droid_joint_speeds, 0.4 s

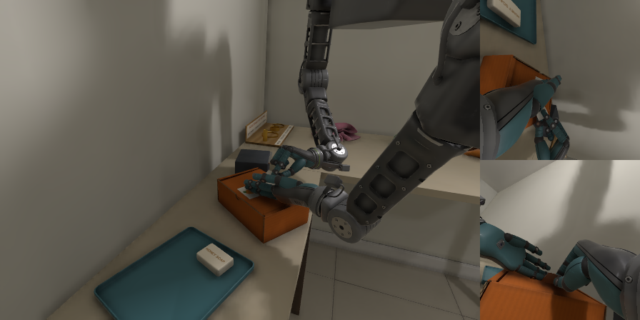R joints 0 8 -84 70 -104 -72 135, 282 119 99, 76 38 -52, 57 -3 82, 0, tips 15 40 124, 17 50 125, 6 45 63, -10 43 56. L joints 38 54 -120 87 -130 -63 -61, 277 157 156, -4 -93 37, -82 24 52, 30, tips 55 -104 74, 27 -144 97, 4 -153 102, -11 -140 103. Torso joints 555. Base. Camera 454 733 419, -12 -91 -40, -99 13 0

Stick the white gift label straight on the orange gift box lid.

[0.00, 0.00, 0.00, 0.00, 0.00, 0.00, 0.00, 1.00, 0.000, 0.000, 0.000, 0.000, 0.000, 0.000, 0.000, 0.000, 0.000, 0.000, 0.000, 0.000, -0.02, -0.02, 0.00, -0.04, 0.00, -0.02, 0.00, 0.69, 0.000, 0.000, 0.000, 0.000, 0.000, 0.000, 0.000, 0.000, 0.000, -0.008, -0.009, -0.012, -0.001, 0.000, 0.000, 0.000]
